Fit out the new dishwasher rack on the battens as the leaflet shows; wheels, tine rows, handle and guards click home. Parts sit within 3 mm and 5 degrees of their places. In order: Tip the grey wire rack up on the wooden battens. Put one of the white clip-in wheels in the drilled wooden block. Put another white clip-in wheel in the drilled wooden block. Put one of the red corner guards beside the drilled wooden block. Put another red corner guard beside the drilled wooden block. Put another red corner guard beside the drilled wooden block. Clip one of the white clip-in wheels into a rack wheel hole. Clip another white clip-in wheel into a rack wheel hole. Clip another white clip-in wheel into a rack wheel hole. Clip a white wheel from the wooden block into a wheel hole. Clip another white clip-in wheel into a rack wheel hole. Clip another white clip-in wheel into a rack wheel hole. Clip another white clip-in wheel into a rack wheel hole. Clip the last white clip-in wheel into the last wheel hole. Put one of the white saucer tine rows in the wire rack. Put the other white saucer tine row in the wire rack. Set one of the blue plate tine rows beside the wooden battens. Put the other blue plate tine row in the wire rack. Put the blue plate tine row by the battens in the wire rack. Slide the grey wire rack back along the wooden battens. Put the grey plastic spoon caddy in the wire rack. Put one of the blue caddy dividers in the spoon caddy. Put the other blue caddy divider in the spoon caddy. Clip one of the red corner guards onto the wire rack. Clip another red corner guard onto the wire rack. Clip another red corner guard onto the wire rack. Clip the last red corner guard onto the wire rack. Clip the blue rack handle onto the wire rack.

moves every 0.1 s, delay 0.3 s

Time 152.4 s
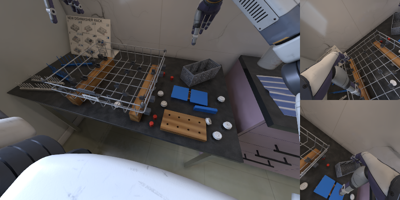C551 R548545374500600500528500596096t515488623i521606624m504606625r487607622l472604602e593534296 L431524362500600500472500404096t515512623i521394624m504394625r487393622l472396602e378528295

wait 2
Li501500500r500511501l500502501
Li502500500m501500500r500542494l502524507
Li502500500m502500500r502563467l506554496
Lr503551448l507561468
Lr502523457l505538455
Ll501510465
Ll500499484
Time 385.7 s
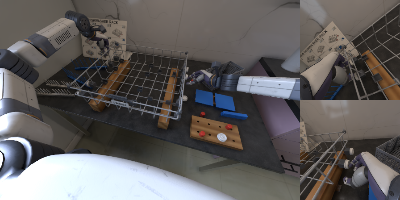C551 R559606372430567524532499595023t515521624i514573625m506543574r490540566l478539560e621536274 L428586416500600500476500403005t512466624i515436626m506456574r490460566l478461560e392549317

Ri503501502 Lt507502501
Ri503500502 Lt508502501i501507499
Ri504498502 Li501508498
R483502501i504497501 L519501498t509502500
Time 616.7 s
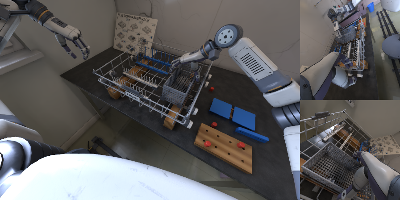C551 R543585357500600497414501551096t515476616i521617617m504618618r487619614l472615594e609565286 L419561363501600500400501502035t515478624i524428625m506428625r490460566l478461560e376548297

R500494500
R500488500
R499484500
R499480500e500485503
R500479500e500484503
R501482500e499490502
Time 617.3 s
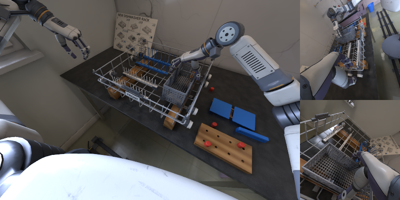C551 R543582357500600497414501551096t515476616i521617617m504618618r487619614l472615594e609564287 L419561363501600500400501502035t515478624i524428625m506428625r490460566l478461560e376548297

R500488500
R500493500
hold
R500500500
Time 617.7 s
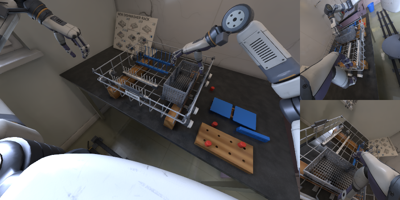C551 R543573357500600497414501551096t515476616i521617617m504618618r487619614l472615594e608557288 L420560363501600500400501502035t515478624i524428625m506428625r490460566l478461560e376547298

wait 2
Rt500501501i499499501m500493502r500499501
Rt500504503i497495504m500470501r500482503l500494504
Rt500509505i495491505m501436480r501439492l502462513
Rt500510505i495489505m502437460r502427464l506432495
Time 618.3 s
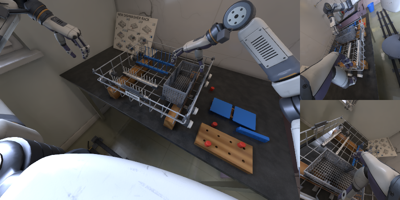C551 R543572357500600497414501551096t515476616i521617617m504618618r487619614l472615594e608557288 L419561363501600500400501502035t515478624i524428625m506428625r490460566l478461560e376547297

Rt501508504m501462462r502448449l507435464
Rt500504502m501488476r501481462l503465456
Rt500502501r501497488
Rm500499495r501500498l500500490
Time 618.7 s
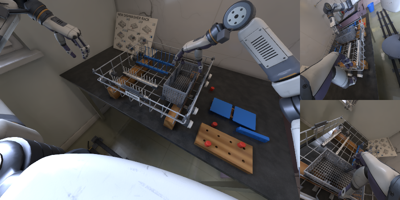C551 R543572357500600497414501551084t515483621i517609622m505556600r488559605l475575606e608557288 L419561363501600500400501502035t515478624i524428625m506428625r490460566l478461560e376548297

Rr501500498l501500496
R501500501t500507501i500488502r500500497
R506499503500501500500t500512501i500481502
R512497505500503500500t500514501i500483501r500500499
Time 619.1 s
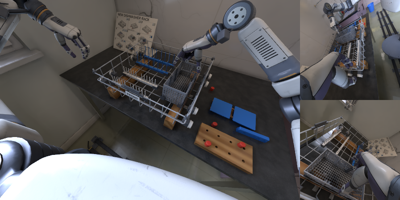C551 R543572357500600497414501551072t515487623i515606623m506544576r490540569l478540563e608557288 L419561363501600500400501502035t515478624i524428625m506428625r490460566l478461560e376547297

R519496508501505500500t500513500i500487500
R522495509501505500500t500513500i500487500
R519496508500505500500t500513500i500487500
R514497506500504499500t500512500i500488500
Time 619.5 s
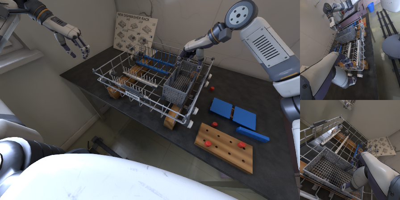C551 R545571358500600497415501552052t515499624i515588625m506544574r490540567l479539560e609556288 L419561363501600500400501502035t515478624i524428625m506428625r490460566l478461560e376547297

R507499503t500511500i500488500
Rt500509500i500489500
Rt500509500i501488500
Rt500510500i500495500
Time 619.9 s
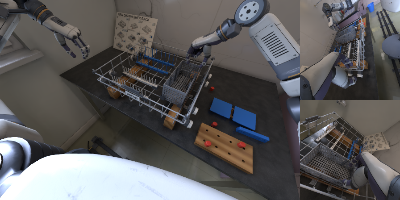C551 R553569362500600498419501558029t515514624i515573625m506544574r490540567l479539560e610555287 L419561363501600500400501502035t515478624i524428625m506428625r490460566l478461560e376547297

Rt500511500i500495500
Ri500499500 B500498501
Rt501513496i503483495m500500499r500500498l500500499 B498490504
Rt500504500i500498500m500499500r500500499l500499500 B494480509
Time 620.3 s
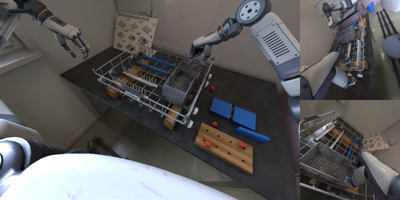C551 R554569362500600498419501559011t515526624i516560626m506544574r490540567l479539560e610555287 L419561363501600500400501502035t515478624i524428625m506428625r490460566l478461560e376547297

Rt501514495i502486494m500500499r500500499l500500499 B491469513
Rt503527487i505476486m500500497r500500497l500500497 B489460517
Rt499497502i499506502m500500501r500500501l500500501 B486453520
Rt500495502l500500501 B483447523
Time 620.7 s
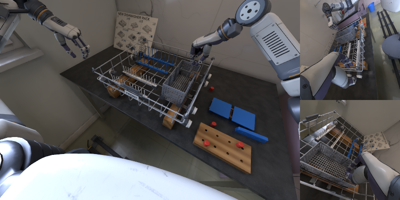C551 R554570362501600498419502559000t516538623i517551624m506544574r490540566l479539559e612555285 L420561363501600500400501502035t515478624i524428625m506428625r490460566l478461560e377547295

Rt500495502i499507502m500500502r500500502 B481443525
B479440527
B477438528
B476438528
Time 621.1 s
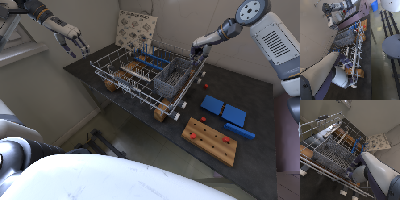C551 R554569362500600498419502559000t515540623i517553624m506543573r490540565l478539559e613555285 L419561363501600500400501502035t515478624i524428625m506428625r490460566l478461560e378547294

B475441527
B475445525
B476450523
B478457520
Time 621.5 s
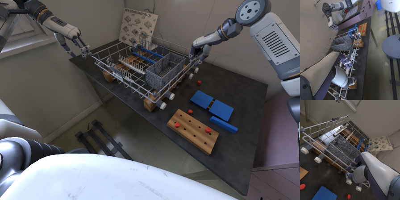C551 R554569362500600498419501559000t515536624i516557625m506544574r490540566l478539559e610555287 L419561363501600500400501502035t515478624i524428625m506428625r490460566l478461560e376548297

B482464517
B486472513
B489481510
B494491505
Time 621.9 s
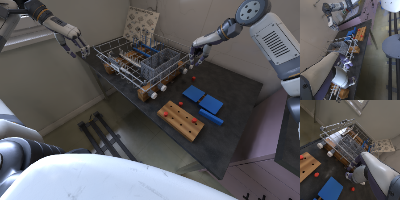C551 R554569362500600498419501559000t515536624i516557625m506544574r490540566l478539559e611555286 L419560363501600500400501502035t515478624i524428625m506428625r490460566l478461560e377548295

hold
hold
hold
hold
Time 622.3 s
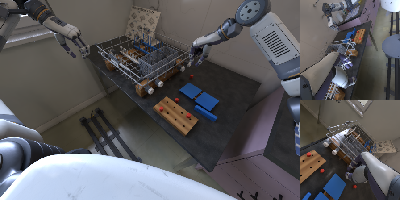C551 R553569362500600498419501559000t515536624i516557625m506544574r490540566l478539559e610555287 L419560363500600500400500502035t515478624i524428625m506428625r490460566l478461560e375548298

hold
hold
hold
R505505503500501500500 L508501500500499499500t500502500i500498500m500498500
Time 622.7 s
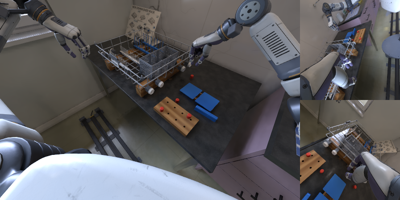C551 R554569362500600498419501559000t515536624i516557625m506544574r490540566l478539559e610555286 L419561363501600500400501502035t515478624i524428625m506428625r490460566l478461560e376547297

R512511506500502500500 L518501498501497497500
R521521511500504500500 L532502497502495495500t500502500
R528528515501505500500 L543503496502494494500
R533533517501506500500 L550504495502493493500
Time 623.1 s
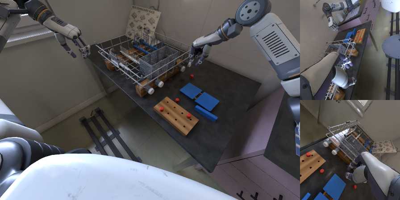C551 R554570362500600498419501559000t515536624i516557625m506544574r490540566l478539559e611555286 L420561363501600500400501502035t515478624i524428625m506428625r490460566l478461560e376548297

R534535518501507500500 L552504495503492492500
R530537516501507500500 L553504494503492492500
R525540513501507500500 L553504494503492492500
R518544509500506500500 L554504495503492492500e505500506
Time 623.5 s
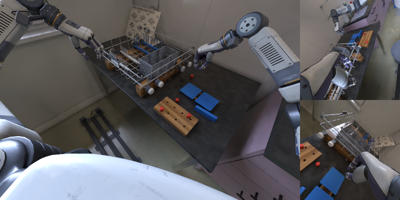C551 R564579367500600499423501564000t515536624i516557625m506544574r490540566l478539559e613561284 L435562362508600503400508495039t515480624i524426625m507426625r490460566l478461560e375549296

R511544505500505500500 L553504495503492492500e505499508
R506539502501504500500 L554504495503492491500
R503531501 L554504495503492491500
R501521501501501499500e501506497 L553504494504492492500
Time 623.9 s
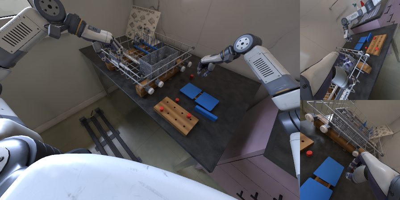C551 R576596374500600499430500571000t515536624i516557625m506544574r490540566l478539559e613568282 L458564360518598508403519483039t515480624i524426625m507426625r490460566l478461560e376550298

R499512500 L553505495504492492500
R500505500 L553506495503492492500
R500502500 L552508495503492492500e524500525
L550515496503492492500
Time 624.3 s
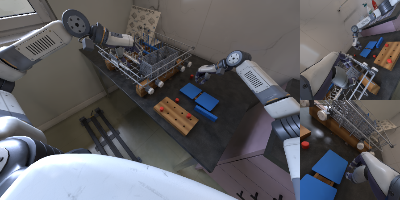C551 R578612375500600500433500574000t515536624i516557625m506544574r490540566l478539559e613574280 L484565358529594516410532472039t515480624i524426625m506426625r490460566l478461560e381551305

L547521497503492492500
L545529498503492492500
L543532498503492492500
L542533498503492492500
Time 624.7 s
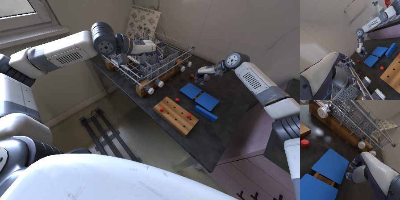C551 R578614375500600500433500575000t515536624i516557625m506544574r490540566l478539559e613574280 L507569356537590524418543464039t515480624i524426625m506426625r490460566l478461560e391552315

L542533499504492492500
L542533500504492492500
L542533499503492492500
L539534499503492493500
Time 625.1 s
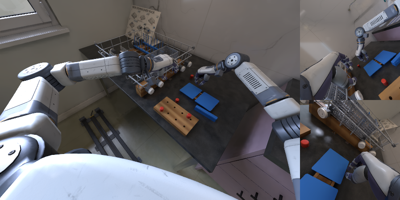C551 R578614375500600500433500575000t515536624i516557625m506544574r490540566l478539559e613574280 L527582355543584532427554457039t515480624i524426625m506426625r490460566l478461560e406566325

L534533499503493494500
L523530499503495495500e524533488
L513526500e513522489
L505519500501499499500e505514492
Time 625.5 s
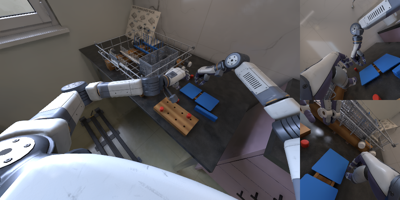C551 R578614375500600500433500575000t515536624i516557625m506544574r490540566l478539559e613574280 L545597355548578540439563452039t515480624i524426625m506426625r490460566l478461560e424588325

L501513500
hold
hold
hold
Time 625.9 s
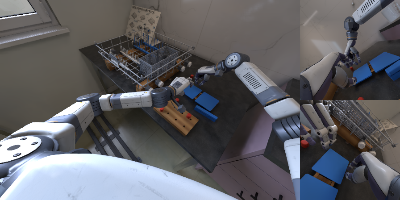C551 R578614375500600500433500575000t515536624i516557625m506544574r490540566l478539559e613574280 L552607355550575544444567450039t515480624i524426625m506426625r490460566l478461560e431599320

L500500500
hold
R500502500
R500504500
R500508500
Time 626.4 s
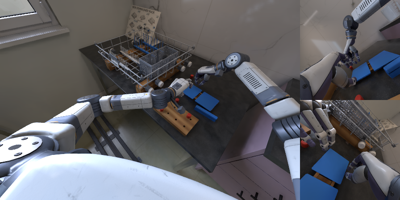C551 R578614375500600500433500575000t515536624i516557625m506544574r490540566l478539559e613574280 L552609355550574545445567450039t515480624i524426625m506426625r490460566l478461560e431600320

R500510500
R500510501
R500509501
R500508500
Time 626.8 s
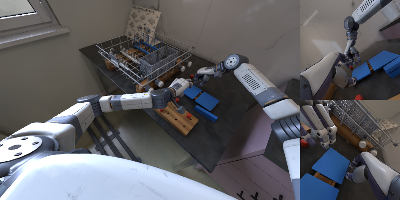C551 R578615375500600500433500575000t515536624i516557625m506544574r490540566l478539559e613575279 L552609355550574545445567450039t515480624i524426625m506426625r490460566l478461560e431600320

R500506500
R500505500
R500505500
R500504500
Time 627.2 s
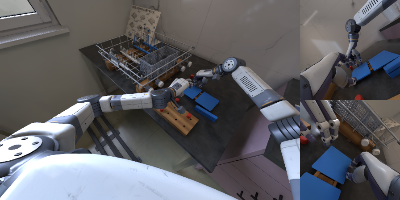C551 R578619375500600500433500575000t515536624i516557625m506544574r490540566l478539559e613577279 L552609355550574545445567450039t515480624i524426625m506426625r490460566l478461560e431600320

R500502500
hold
hold
hold
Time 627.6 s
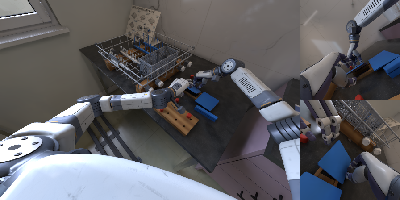C551 R578621375500600500433500575000t515536624i516557625m506544574r490540566l478539559e612578279 L552609355550574545445567450039t515480624i524426625m506426625r490460566l478461560e431600320

L504500503501500499500
L508501507502500498500
L513502510503500497500
Ri499501501 L515504512503499497500
L514507511502499497500
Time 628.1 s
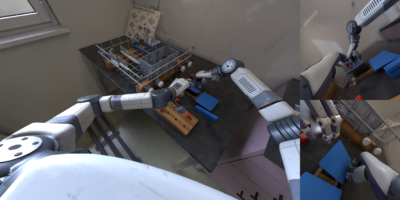C551 R578621375500600500433500575000t515536624i516557625m506544574r490540566l478539559e612578279 L553609355550574545445567451039t515480624i524426625m506426625r490460566l478461560e432600320

L511508509
L507508507
L505507505
Ri500500499
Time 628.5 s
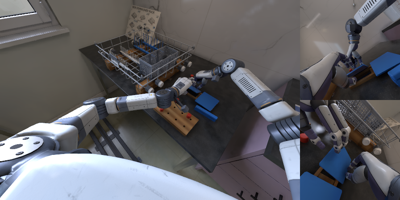C551 R578621375500600500433500575000t515536624i516558626m506544574r490540566l478539559e612578279 L558611360553570548448571453039t515480624i524426625m506426625r490460566l478461560e437604318

hold
hold
Lt500495500i500505500m500505500
hold
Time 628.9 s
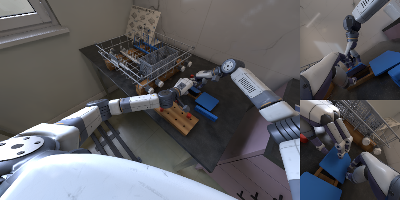C551 R578621375500600500433500575000t515536624i516558626m506544574r490540566l478539559e612578279 L561614362553570548448572453039t515480624i524426625m506426625r490460566l478461560e440605317

Lt500495500i500505500m500505500
Lt500496500i500505500m500505500
Lt500497500i500505500m500505500
Lt500497500i500505500m500505500
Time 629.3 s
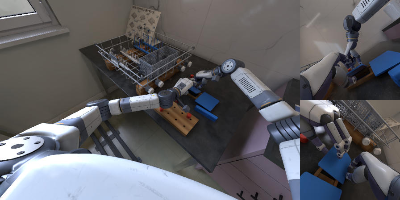C551 R578621375500600500433500575000t515536624i516558625m506544574r490540566l478539559e612578279 L561613362553570548448572453032t515477624i524430625m506429625r490460566l478461560e440605318

Ri500499500 Lt500496500i500506500m500505500
Lt500496500i500505500m500505500
Lt500496500i500506500m500505500
Lt500496500i500506500m500505500
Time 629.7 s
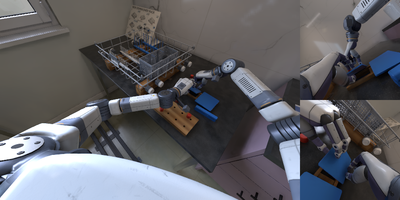C551 R578621375500600500433500575000t515536624i516558625m506544574r490540566l478539559e612578279 L561613362553570548448572453023t515473624i524435625m506435625r490460566l478461560e440605318

Lt500496500i500506500m500505500
Lt499496500i500506500m500505500
Lt499496500i499505500m500506500
Lt500496500
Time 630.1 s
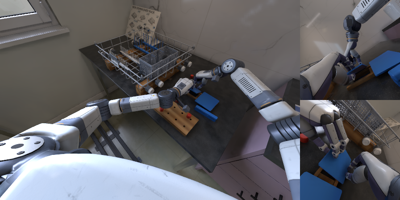C551 R578621375500600500433500575000t515536624i516557625m506544574r490540566l478539559e612578279 L561613362553570548448572453011t516468624i524442626m506441625r490460566l478461560e440605318

Lt500499500i499503499m500501500
Lt503478491i497512495m499509494r500500499l501499498
Lt506460477i494521489m498518487r500500497
Lt509450464i492527483m497524482l501499497
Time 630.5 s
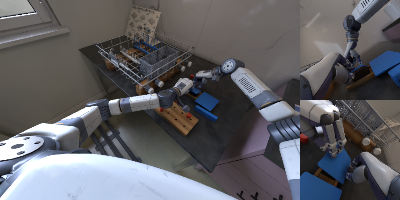C551 R578621375500600500433500575000t515536624i516557625m506544574r490540566l478539559e612578279 L561613362553570548449572453003t515465625i524447626m507447626r490460566l478461560e440605318

Lt508452466i492527484m497523484r500500497
Ri500501500 L500501500t508451465i491527484m497524483r500500497l501500498
Lr500500497l500500498
Li491528484r500500497l500500498
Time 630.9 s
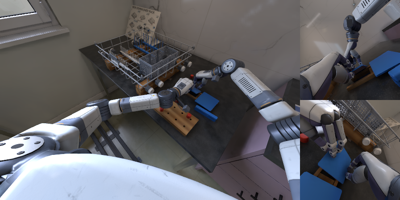C551 R578621375500600500433500575000t515536624i516557625m506544574r490540566l478539559e612578279 L561613362553569548449572453000t515462624i524449625m506449624r490460564l479460558e440605317

R500500500
R501499501 L501500501r500499497l500499498
R503498503 L502498501
R507494507 L503495503
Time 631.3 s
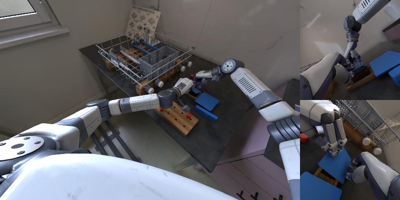C551 R578621375500600500433500575000t515536624i516558625m506544574r490540566l478539559e612578279 L561613362554569549449572454000t515462624i524449626m506449624r490460560l479460555e440605317

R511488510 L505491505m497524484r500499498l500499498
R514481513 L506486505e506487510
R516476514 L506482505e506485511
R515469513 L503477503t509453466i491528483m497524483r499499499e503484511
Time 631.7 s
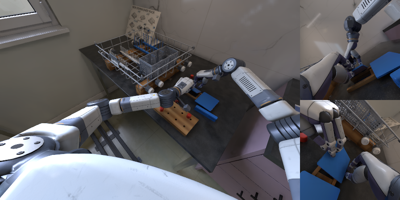C551 R580620376500600500433500575000t515536624i516558625m506544574r490540566l478539559e612577280 L562612363554569548449572453000t515462623i524449626m506449624r490459558l478459553e441605318

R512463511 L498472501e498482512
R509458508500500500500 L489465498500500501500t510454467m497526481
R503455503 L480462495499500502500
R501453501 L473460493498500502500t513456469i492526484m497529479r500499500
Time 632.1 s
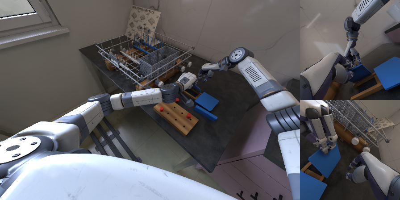C551 R586610382500600500433500574000t515536624i516558625m506544574r490540566l478539559e608570285 L564605365553570548449572453000t513460623i524450626m507448625r490458556l478458551e443599322

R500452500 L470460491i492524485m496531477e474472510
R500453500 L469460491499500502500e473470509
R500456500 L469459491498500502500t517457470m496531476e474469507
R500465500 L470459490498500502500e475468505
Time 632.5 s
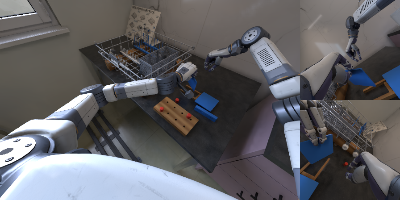C551 R588591384500600500433500574000t515536624i516558625m506544574r490540566l478539559e607560289 L556589363552571547447570452000t508458621i523453624m507445627r490457556l478458551e436589327

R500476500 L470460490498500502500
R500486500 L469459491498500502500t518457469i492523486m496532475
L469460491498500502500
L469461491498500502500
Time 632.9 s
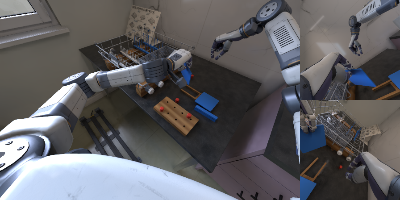C551 R588574384500600500433500574000t515536624i516558625m506544574r490540566l478539559e604549291 L544574359550573546446568451000t508458621i523453624m507445627r490457556l478458551e425576330

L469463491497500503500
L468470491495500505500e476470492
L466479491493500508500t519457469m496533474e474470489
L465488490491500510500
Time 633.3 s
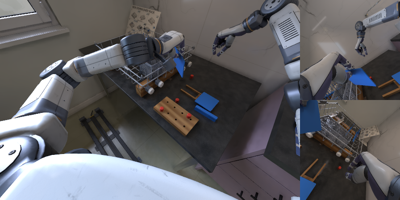C551 R588569384500600500433500574000t515536624i516558625m506544574r490540566l478539559e603547292 L529554354548576544444565449000t509458621i523453624m507445627r490457556l478458551e414563329

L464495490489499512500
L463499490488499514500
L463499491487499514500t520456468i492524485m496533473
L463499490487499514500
